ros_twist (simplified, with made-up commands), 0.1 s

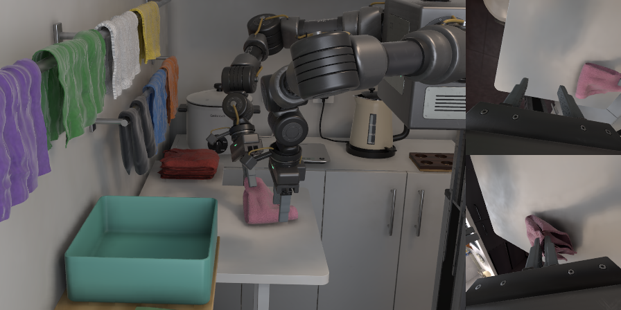R 474 -17 81, -19 49 -85, 30 -79 -53, 7. L 411 225 112, 2 -21 -98, 14 -97 21, 60. Base. Camera 497 1540 645, 2 -95 -30, -100 -2 1

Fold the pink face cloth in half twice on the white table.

right_twist: {linear: {x: 0.017, y: -0.032, z: -0.063}, angular: {x: 0.21, y: 0.08, z: -0.01}}
right_gripper: {position: 0.006}
left_twist: {linear: {x: 0.000, y: 0.000, z: 0.000}, angular: {x: 0.00, y: 0.00, z: 0.00}}
left_gripper: {position: 0.060}
cmd_vel: {linear: {x: 0.000, y: 0.000}, angular: {z: 0.00}}
